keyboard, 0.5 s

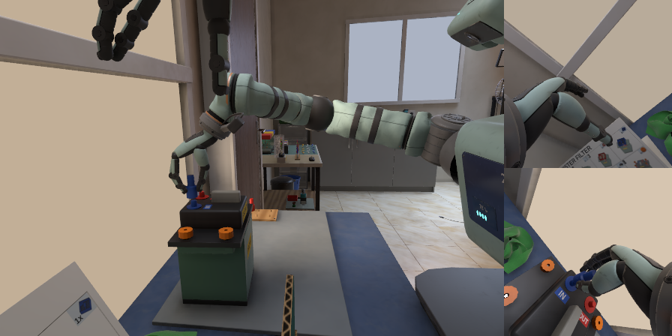R -127 164 584, 0 100 0, -100 0 -2, 14, tips 12 25 104, 20 51 105, 6 53 105. L -72 -31 274, -33 94 5, 93 34 -14, 81, tips 13 10 103, 18 -89 104, 3 -90 105. Base. Camera 413, -1 22 98, 100 4 0

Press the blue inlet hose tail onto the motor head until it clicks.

R> d1 f3 x14
